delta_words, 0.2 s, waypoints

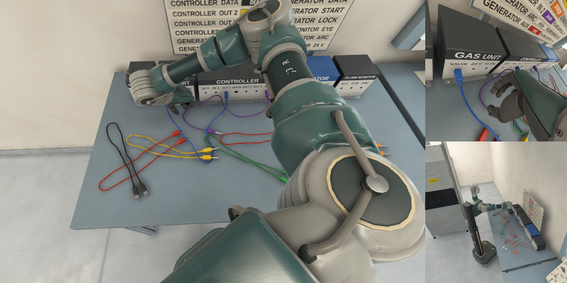R -117 571 463, -1 100 1, 67 0 74, 24, tips 15 27 124, 24 67 125, 6 66 125, -10 41 66, -21 39 60. Base. Head -37 60. Camera 1442, 0 87 49, 100 0 0

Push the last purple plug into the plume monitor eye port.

R right 30 cw 21 close 1t500500500i500499500m500500500r500500500l500500500 B500500500 E500500
